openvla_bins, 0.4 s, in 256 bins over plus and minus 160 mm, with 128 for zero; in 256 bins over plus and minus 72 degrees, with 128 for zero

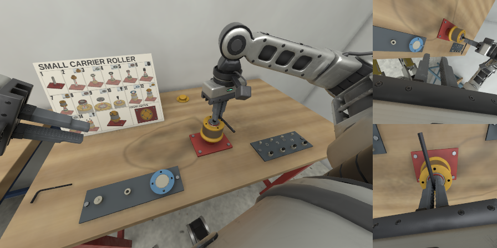R 102 -28 412, 0 71 70, -90 30 -30, 5. L -210 16 242, 63 29 72, 63 -73 -27, 22. Base. Camera 420, 0 -72 -70

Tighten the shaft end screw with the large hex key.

123 128 129 128 188 187 0 128 128 128 128 128 128 50 128 128 128
